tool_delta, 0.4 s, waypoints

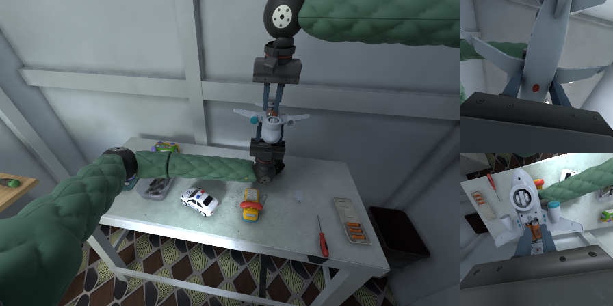R 115 233 490, 0 100 3, -99 0 16, 19. L 123 288 487, 0 -100 0, -99 0 16, 51. Base. Head 9 39. Camera 685, 0 64 77, 100 0 0

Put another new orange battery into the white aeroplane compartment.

R488495502499501501481 L500500501500500500490 B500500500 E502497
